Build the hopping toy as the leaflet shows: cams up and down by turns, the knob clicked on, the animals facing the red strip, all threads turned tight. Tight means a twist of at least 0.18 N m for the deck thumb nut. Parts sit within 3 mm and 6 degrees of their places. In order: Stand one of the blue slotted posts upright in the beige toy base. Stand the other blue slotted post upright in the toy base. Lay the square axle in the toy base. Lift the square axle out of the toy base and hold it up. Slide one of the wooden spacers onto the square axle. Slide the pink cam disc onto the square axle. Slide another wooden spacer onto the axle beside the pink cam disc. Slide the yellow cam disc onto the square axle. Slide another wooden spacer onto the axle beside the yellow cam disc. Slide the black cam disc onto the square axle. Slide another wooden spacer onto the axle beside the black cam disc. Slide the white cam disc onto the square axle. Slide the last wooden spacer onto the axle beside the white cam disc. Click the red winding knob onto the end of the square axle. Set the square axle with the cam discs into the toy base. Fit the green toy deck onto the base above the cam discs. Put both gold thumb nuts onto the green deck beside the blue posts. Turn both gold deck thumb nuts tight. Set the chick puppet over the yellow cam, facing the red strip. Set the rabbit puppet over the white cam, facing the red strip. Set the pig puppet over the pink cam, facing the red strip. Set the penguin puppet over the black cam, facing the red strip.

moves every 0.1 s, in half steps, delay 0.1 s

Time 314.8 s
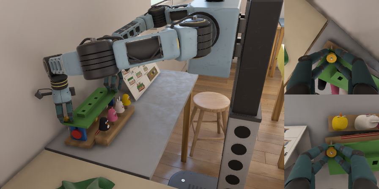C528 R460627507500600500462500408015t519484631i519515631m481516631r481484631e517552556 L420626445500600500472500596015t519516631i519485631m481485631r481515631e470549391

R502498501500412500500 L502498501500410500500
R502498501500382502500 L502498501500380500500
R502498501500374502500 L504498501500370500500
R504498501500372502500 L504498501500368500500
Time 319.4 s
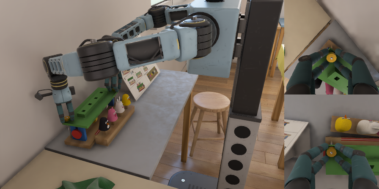C528 R460626507500600500483500401015t519485631i519516631m481516631r481485631e517552556 L420626445501600500451500587014t519516631i519485631m481485631r481515631e470549391

R502500501500370500500 L502498501498370500500
R504500501500370500500 L502498500500368500500
R504498501500370502500 L502498500500368500500
R502498501500370502500 L502498500500368500500
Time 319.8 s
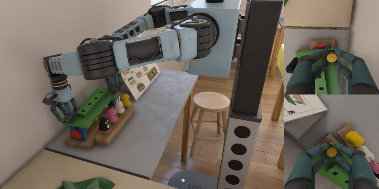C528 R460627507500600500557500418015t519485631i519516631m481516631r481485631e517552556 L420626445500600500403500526015t519516631i519485631m481485631r481515631e470549391

R502498501500370502500 L502498501500368500500
R502498501500370502500 L502498501500368500500e499496504
R502498501500370502500 L502498501500368500500
R502498501500372502500t500505500i500496500m500495500r500504500 L502498501498368500500t500495500i500505500m500505500r500495500
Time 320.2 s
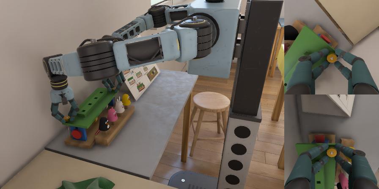C528 R460626507500600500599500483015t519485631i519516631m481516631r481485631e517552556 L420626445500600500414500449015t519516631i519485631m481485631r481515631e470549391

R504500501502372501500 L504498501498368500500
R504500501502370501500t500505500i500496500r500504500 L504498501500368500500t500495500i500505500m500505500r500495500
R502500501500370502500t500505500i500496500m500495500r500504500 L502498501500368500500t500495500i500505500m500505500r500495500
R502498501500384500500t500505500i500496500m500495500r500504500 L502498500500384500500t500495500i500505500m500505500r500495500
